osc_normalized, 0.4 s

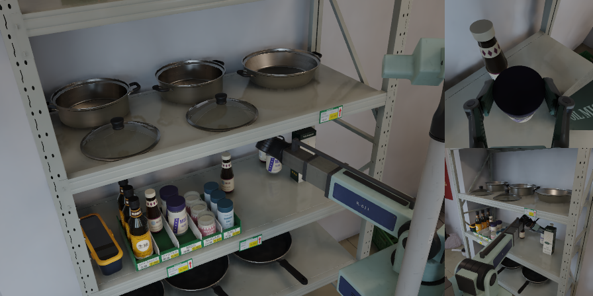R 801 30 146, 64 -55 -53, -65 -76 0, 67. Base. Camera -533 889 1075, 78 -36 -51, -44 -89 -5

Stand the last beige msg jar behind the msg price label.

[-0.398, 0.399, 0.102, -0.006, 0.011, 0.089, -0.20, 0.000, 0.000, 0.000]
